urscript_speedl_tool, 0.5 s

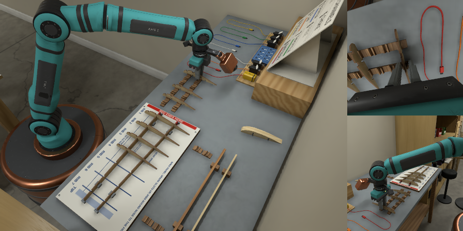R 88 796 891, 0 100 0, 55 0 83, 20. Camera 823, -3 77 63, 100 4 0

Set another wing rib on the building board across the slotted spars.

speedl(in_tool([-0.002, -0.003, -0.001, 0.00, 0.00, 0.00]), a=5)
rq_move(209)
